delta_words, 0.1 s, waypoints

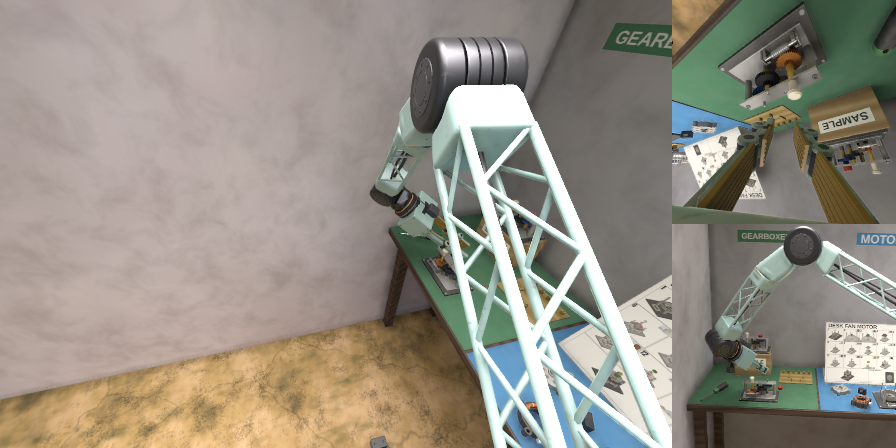R 429 638 648, 79 58 -21, 40 -22 89, 35. Camera 1598, 0 63 77, 100 0 0

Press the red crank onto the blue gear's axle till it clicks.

R right 40 down 10 near 30 tipaway 11 cw 8 tipleft 15
